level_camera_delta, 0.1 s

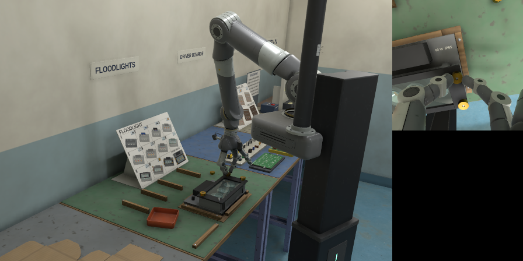R 179 720 1668, 1 100 1, 71 -1 71, 15, tips 0 -20 176, 30 125 157, 0 18 178, -30 125 157. Base. Camera 830, 1 31 95, 100 -4 0

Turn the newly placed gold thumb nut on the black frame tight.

R499501501499449499492t500505500i500499501m500496500r500500500
